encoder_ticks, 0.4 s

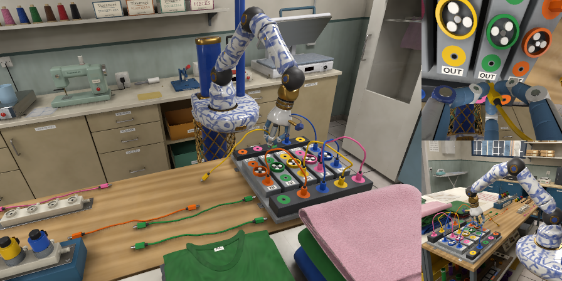R joints -22 35 -15 94 -3 59 115, 524 45 125, -9 -21 -97, -22 -95 23, 9, tips 0 -12 143, 12 6 144, -11 6 144. Torso joints 586. Base. Camera 1279 -381 612, -85 21 -48, 27 96 -7
1797,2451,1879,3115,2012,2721,3352,9,0,-12,143,12,6,144,-11,6,144,586,0,0,2048

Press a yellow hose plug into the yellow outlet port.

1678,2541,1858,3007,1949,2813,3512,30,0,13,126,-25,-12,110,25,-13,109,585,0,0,2048
